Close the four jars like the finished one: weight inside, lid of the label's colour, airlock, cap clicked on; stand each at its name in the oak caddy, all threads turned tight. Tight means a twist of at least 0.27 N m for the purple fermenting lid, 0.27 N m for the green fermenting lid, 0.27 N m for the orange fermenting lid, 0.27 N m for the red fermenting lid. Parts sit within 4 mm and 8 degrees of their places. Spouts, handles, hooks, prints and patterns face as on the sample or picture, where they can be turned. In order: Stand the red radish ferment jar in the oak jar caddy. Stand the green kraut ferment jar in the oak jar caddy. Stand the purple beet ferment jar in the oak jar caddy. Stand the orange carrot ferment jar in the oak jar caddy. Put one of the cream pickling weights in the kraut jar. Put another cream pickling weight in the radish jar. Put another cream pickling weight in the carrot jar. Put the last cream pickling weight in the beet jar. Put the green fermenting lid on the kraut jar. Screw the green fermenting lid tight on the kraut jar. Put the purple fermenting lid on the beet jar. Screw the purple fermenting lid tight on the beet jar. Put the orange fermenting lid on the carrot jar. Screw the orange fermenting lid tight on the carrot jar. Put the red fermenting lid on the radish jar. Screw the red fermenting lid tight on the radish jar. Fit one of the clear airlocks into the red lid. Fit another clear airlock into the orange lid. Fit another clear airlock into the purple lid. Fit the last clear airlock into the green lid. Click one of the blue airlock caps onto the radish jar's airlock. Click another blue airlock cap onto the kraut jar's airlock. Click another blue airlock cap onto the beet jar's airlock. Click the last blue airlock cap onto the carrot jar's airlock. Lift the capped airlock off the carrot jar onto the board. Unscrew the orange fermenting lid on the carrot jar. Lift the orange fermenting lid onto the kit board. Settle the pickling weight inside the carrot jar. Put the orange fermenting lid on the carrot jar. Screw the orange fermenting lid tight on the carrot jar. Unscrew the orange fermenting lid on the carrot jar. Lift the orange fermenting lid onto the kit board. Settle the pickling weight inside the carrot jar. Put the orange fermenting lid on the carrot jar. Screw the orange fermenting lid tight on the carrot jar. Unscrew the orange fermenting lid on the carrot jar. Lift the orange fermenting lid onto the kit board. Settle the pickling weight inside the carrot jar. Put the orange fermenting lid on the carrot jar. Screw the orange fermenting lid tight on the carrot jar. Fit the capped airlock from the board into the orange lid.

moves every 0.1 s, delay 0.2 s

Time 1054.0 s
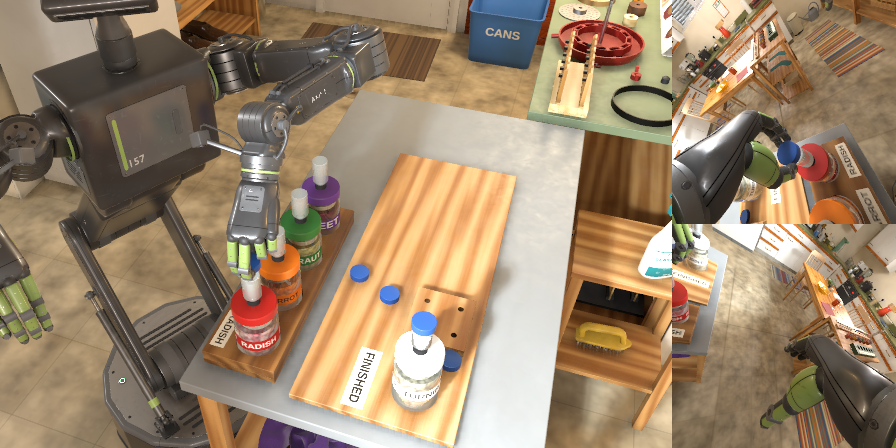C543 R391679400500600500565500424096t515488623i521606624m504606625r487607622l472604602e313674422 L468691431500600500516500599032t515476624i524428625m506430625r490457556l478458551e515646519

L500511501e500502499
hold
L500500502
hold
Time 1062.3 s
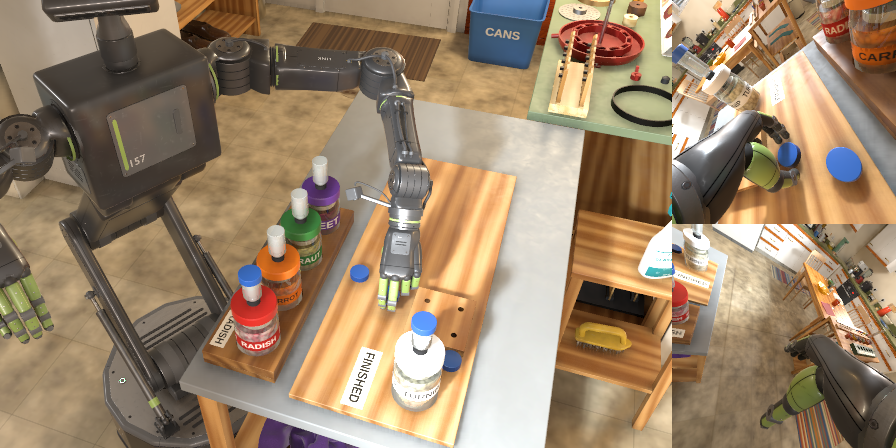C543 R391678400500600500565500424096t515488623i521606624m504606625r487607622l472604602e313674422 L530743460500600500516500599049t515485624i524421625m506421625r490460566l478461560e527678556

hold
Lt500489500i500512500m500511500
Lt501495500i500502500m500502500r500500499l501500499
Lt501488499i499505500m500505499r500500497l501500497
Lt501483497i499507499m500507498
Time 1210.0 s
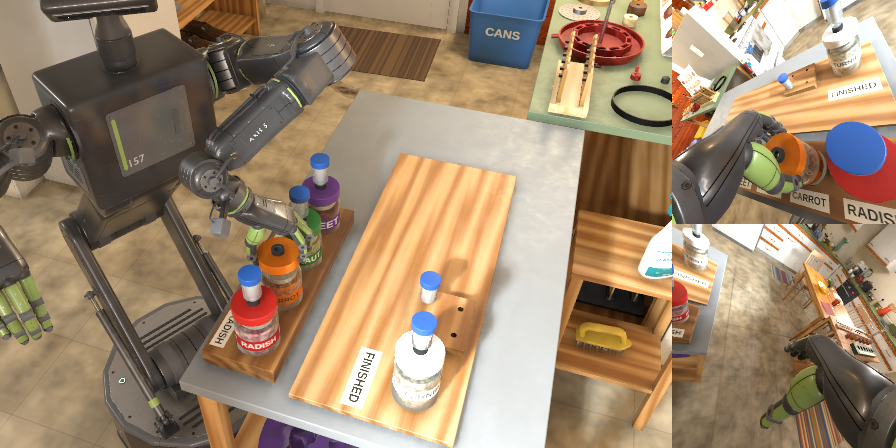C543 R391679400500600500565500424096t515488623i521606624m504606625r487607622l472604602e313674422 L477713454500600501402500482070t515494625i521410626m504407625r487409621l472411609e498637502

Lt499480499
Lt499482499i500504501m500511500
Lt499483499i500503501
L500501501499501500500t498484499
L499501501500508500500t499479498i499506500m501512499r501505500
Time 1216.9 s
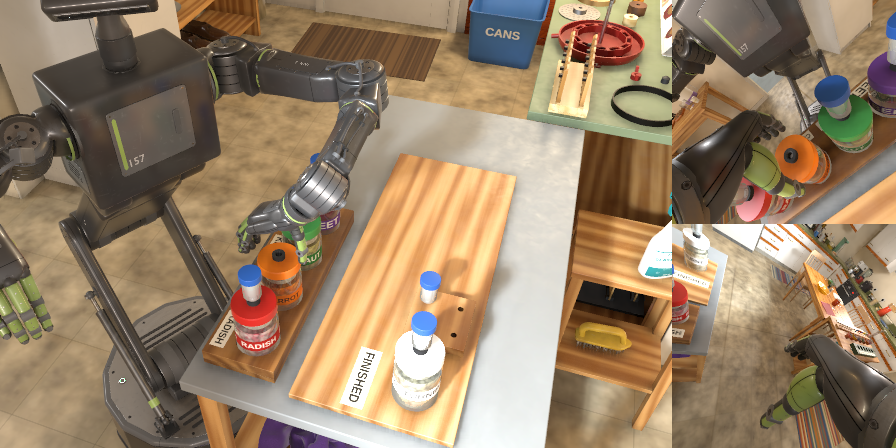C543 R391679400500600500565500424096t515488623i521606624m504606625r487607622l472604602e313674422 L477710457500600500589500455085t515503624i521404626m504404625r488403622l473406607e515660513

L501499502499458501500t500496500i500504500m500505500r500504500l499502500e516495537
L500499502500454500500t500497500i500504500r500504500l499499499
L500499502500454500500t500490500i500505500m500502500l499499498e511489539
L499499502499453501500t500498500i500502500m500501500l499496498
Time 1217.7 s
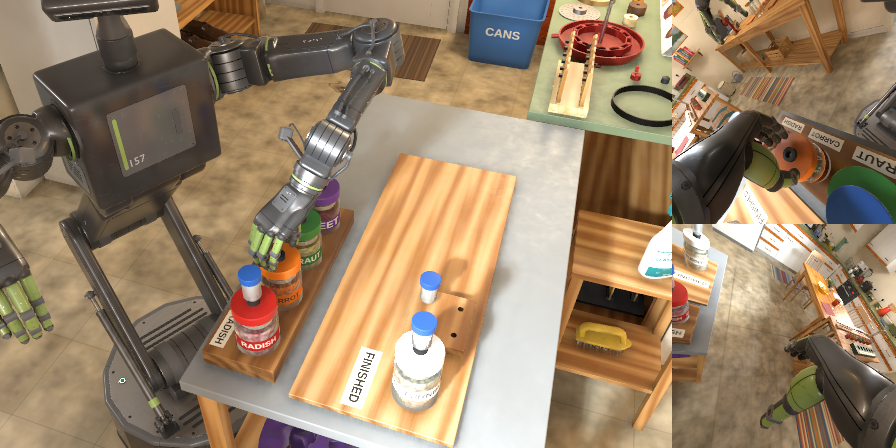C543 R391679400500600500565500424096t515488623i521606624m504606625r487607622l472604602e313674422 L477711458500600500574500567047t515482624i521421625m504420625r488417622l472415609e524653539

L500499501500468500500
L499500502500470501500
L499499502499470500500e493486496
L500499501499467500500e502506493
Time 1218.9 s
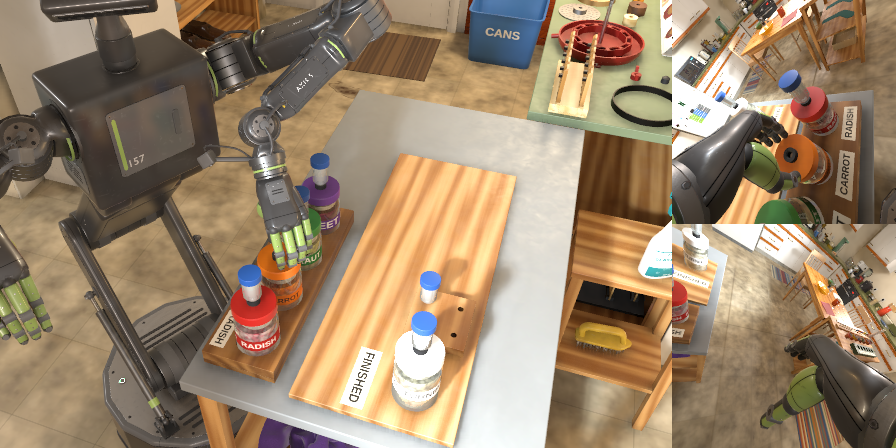C543 R391679400500600500565500424096t515488623i521606624m504606625r487607622l472604602e313674422 L477711457501600498463502593055t515488624i521418626m504418625r488417622l472416609e515634534

hold
L500503501
L499508502
L500511502
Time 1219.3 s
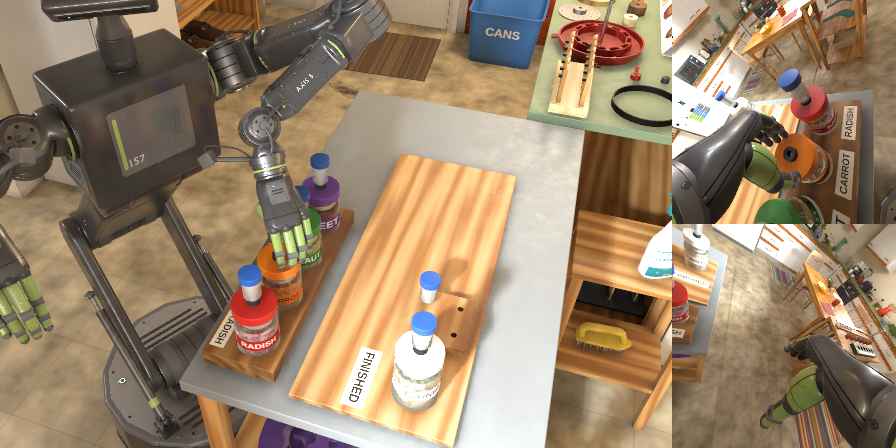C543 R391679400500600500565500424096t515488623i521606624m504606625r487607622l472604602e313674422 L477711457501600499463502593055t515488624i521418626m504418625r488417622l472416609e515634534

L500512502500503501500
L500513503501516501500
L501513503502531500500m500499501
L501513503503536500500
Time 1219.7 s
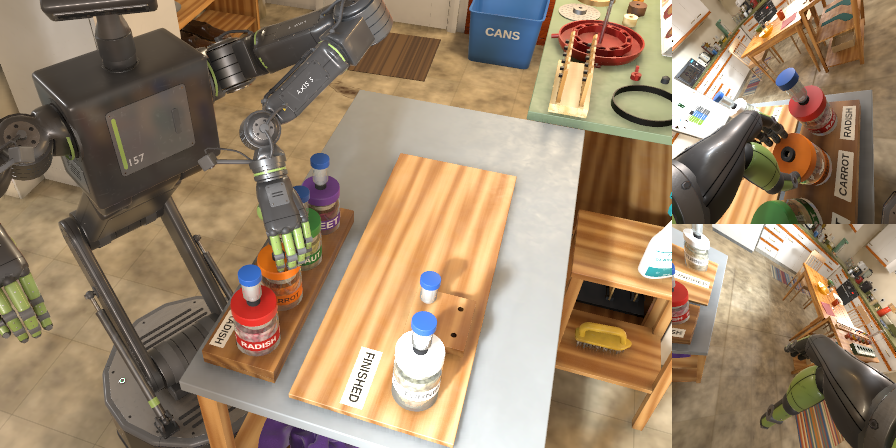C543 R391678400500600500565500424096t515488623i521606624m504606625r487607622l472604602e313674422 L476712457501600497467503594056t514489624i521418625m504418625r488417622l472416609e516636534

L501514503503535501500t502500501e501498510
L501514503503532501500
L501513502502529500500e507514502
L501513502502528500500m501498501e516536502
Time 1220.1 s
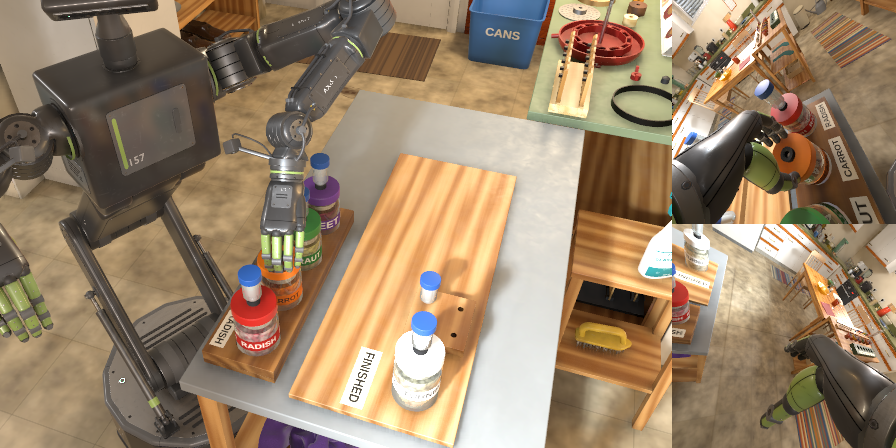C543 R391678401500600500565500424096t515488623i521606624m504606625r487607622l472604602e313674422 L476712457500600497522503598056t514489624i521418625m504418625r488417622l472416609e518635542

L501513502502530500500t503499500e519550500
L502514503502533500500i501498500e515554494
L502514503502537500500e509545488
L501515503503540500500i501498500m500497501
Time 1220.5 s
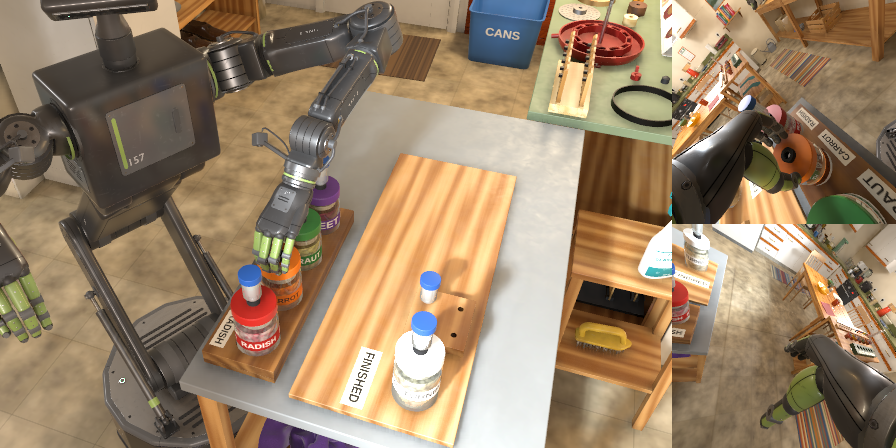C543 R391678400500600500565500424096t515488623i521606624m504606625r487607622l472604602e313674422 L477713457500600497556503583056t515490624i521419625m504419625r488417622l472416609e523647544

L500516502503541499500t500499501m500497502
L500516502502541499500
L501517502502542499500e492517466
L501517502502542499500t499498500e488511462
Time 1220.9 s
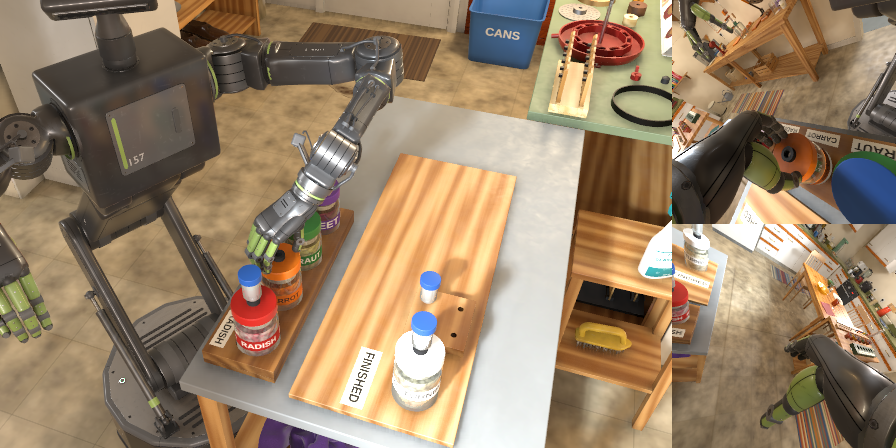C543 R391678400500600500565500424096t515488623i521606624m504606625r487607622l472604602e313674422 L477713457499600498592502540056t516489625i521418625m505419625r488417622l472416609e525661536

L501517502502535499500i500498501m499496502e488508467
L501517502502520499500m499495502
Lt497498500
Lt495497500m500494503
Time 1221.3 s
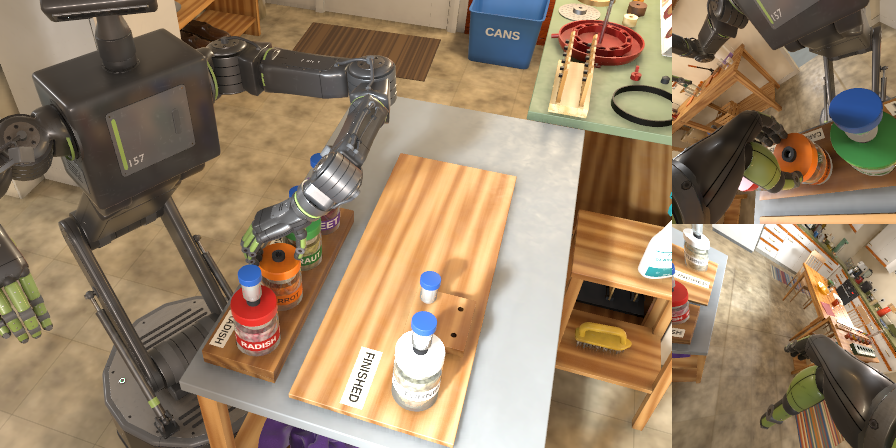C543 R391679400500600500565500424096t515488623i521606624m504606625r487607622l472604602e313675422 L477713457498600499599502489056t518490625i521417625m504419624r488417622l472416609e521664523

hold
L502517502502504499500t494497500i501500500m501493503
L502517502502509499500t494497500m501493504
L501517502502512499500t493497500i501501500
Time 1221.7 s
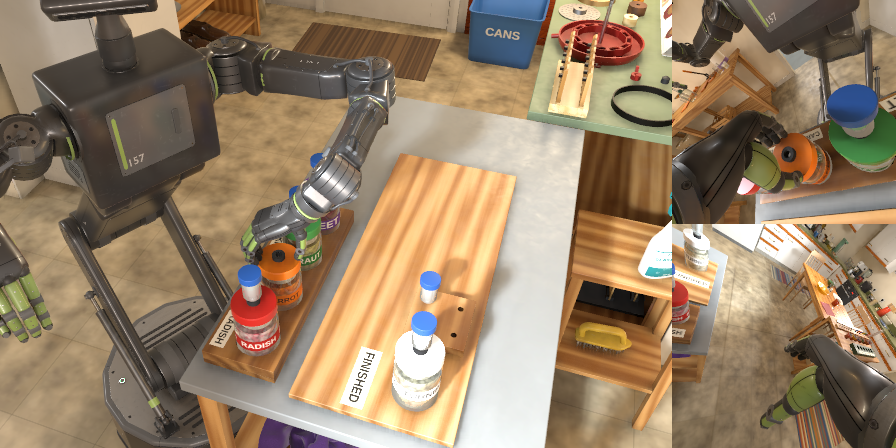C543 R391678400500600500565500424096t515488623i521606624m504606625r487607622l472604602e313675422 L477713457498600499599502486056t518489624i521417626m503419624r488417622l472416609e520664521

L501517502501514499500m502493504
L501517502501515499500t492497500i500501500m502492504
L502517502502514499500
L502517502502514498500t491497500m502491504
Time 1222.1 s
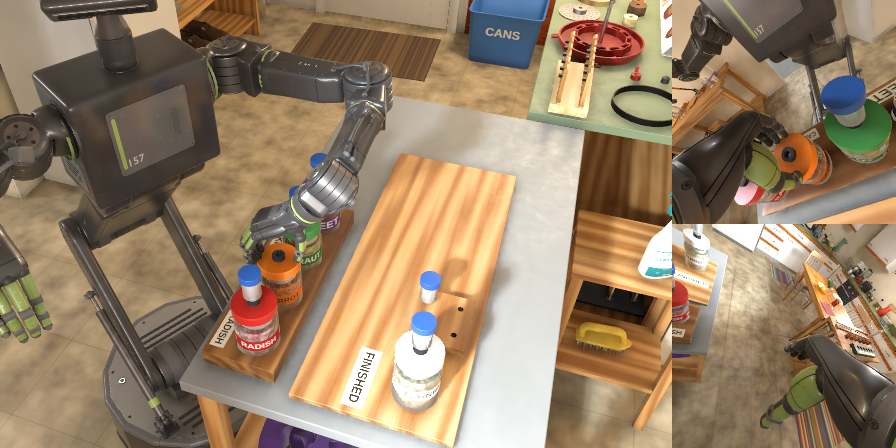C543 R391678400500600500565500424096t515488623i521606624m504606625r487607622l472604602e313674422 L477713457497600499595502469056t518489624i521417626m503419624r488417622l472416609e518665517

L502517502501515498500i500501500
L501518502501514499500t490497500
Lt489497499m503491504
Lt488497499m503491504
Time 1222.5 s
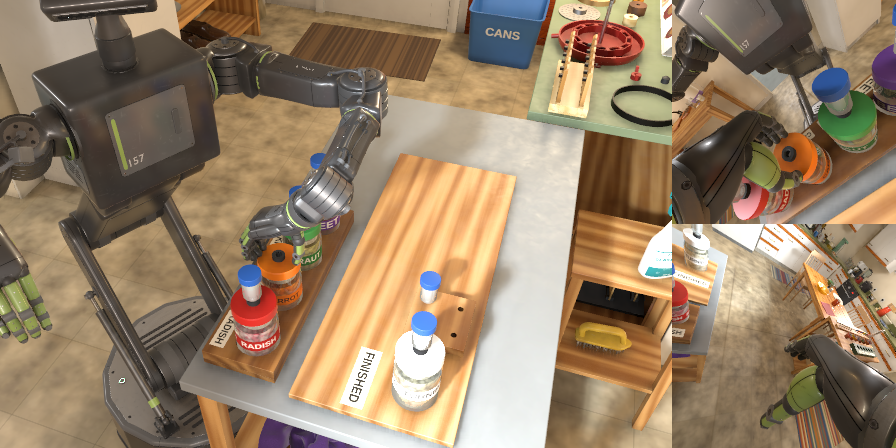C543 R391678400500600500565500424096t515488623i521606624m504606625r487607622l472604602e313675422 L477713457497600499589502454056t518489625i521417626m503419625r488417622l472416609e516665514

Lt487497499i500502500m504490504
Lt487497499
L501517502t486500498i499499499m505486503r500497500l501499501
L501516502501501498500t486501498i499498499m505485503e499502498
L501514503501500498500l500499500
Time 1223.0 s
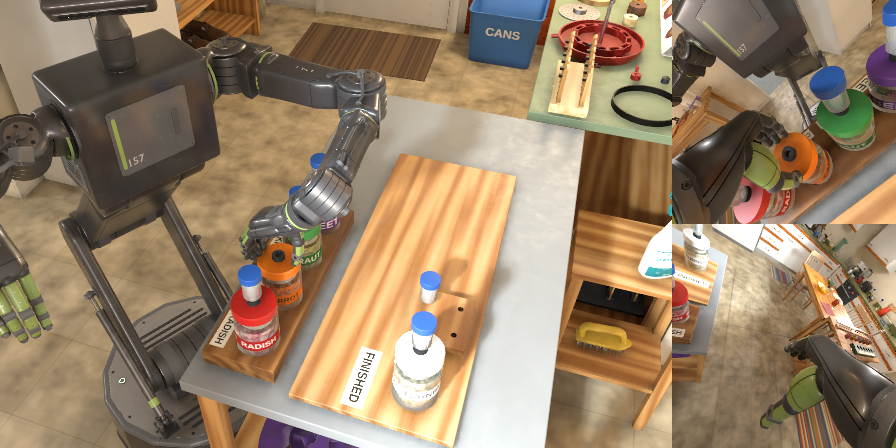C543 R391678400500600500565500424096t515488623i521606624m504606625r487607622l472604602e314675421 L477713457497600500588503452056t516489624i521417626m503419625r488417622l472415609e516666513

L501512503501499497500t495503500m503484503l500498500
L501510503501499497500t499503501i500499501
L501508503501499497500t501504501m502484503
L500506503501499498500t503505501m502483503
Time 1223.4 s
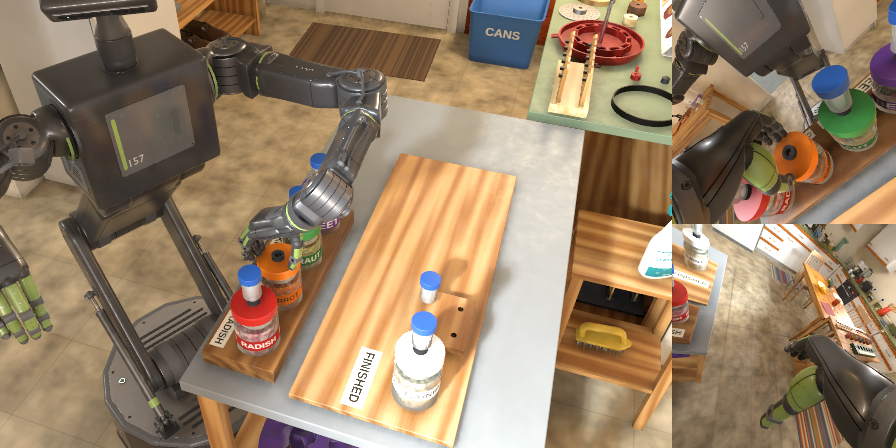C543 R391679400500600500565500424096t515488623i521606624m504606625r487607622l472604602e313674422 L477713456497600500589503454057t506488623i520415625m506417625r488414622l472413609e516665513

L500504503t505506501m501483503
L500502503500500498500t506504501
L499500503t506500500m500493501
L499495502
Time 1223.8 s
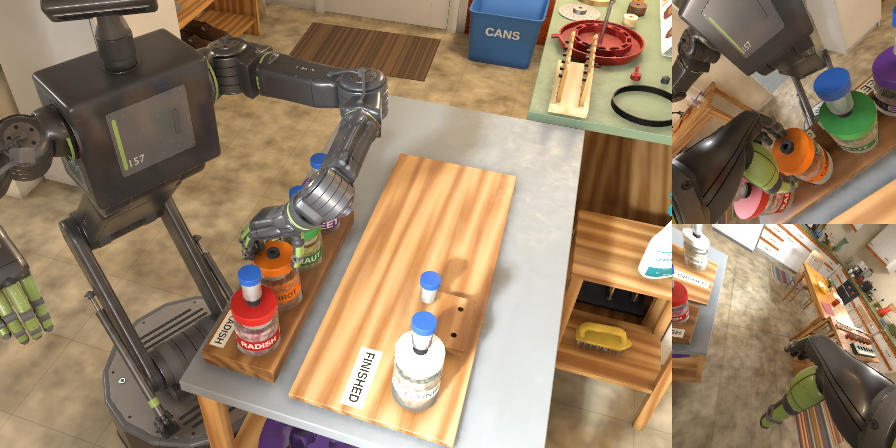C543 R391679400500600500565500424096t515488623i521606624m504606625r487607622l472604602e313674422 L477713457497600501590503456068t510493624i520414626m506406627r488414622l473412610e516665513

L500487501m498508499
L500482501t501499500m498512498
L500481502499500498500m498511498
L500483502e498487499
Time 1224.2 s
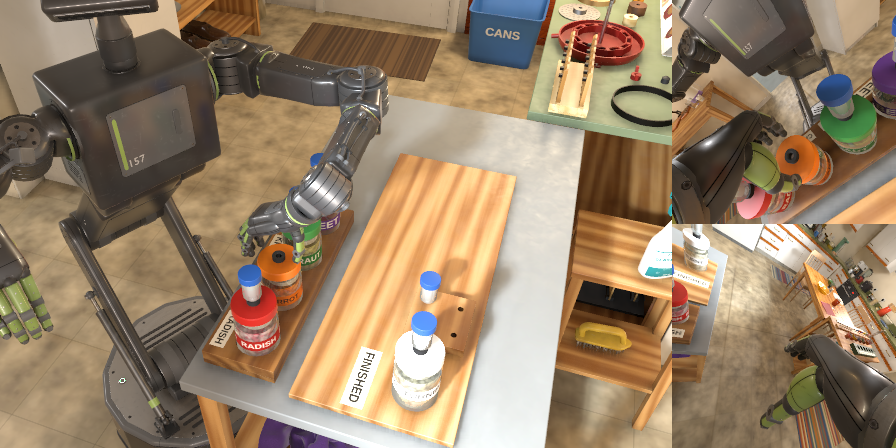C543 R391679400500600500565500424096t515488623i521606624m504606625r487607622l472604602e313674422 L477708457498600501590502456066t514492624i520414626m505409627r488414622l473412610e516663513

L500490502
L500497501
hold
hold
